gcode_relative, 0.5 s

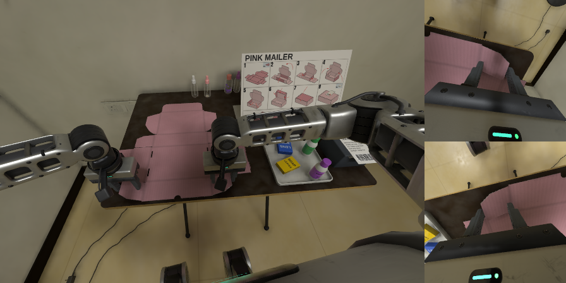R 347 -101 40, 0 -2 -100, 12 99 -2, 52. L 382 193 40, 0 2 -100, 12 99 2, 51. Base. Head -12 50. Camera 115 -16 512, 63 -13 -77, -21 -98 0

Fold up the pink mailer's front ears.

T1 G91 G1 X-3.0 Y-25.1 Z-21.1 A8.1 B-1.0 C-0.2 S50.0
T2 G91 G1 X3.0 Y24.3 Z-21.3 A-8.2 B1.0 C-0.2 S49.7
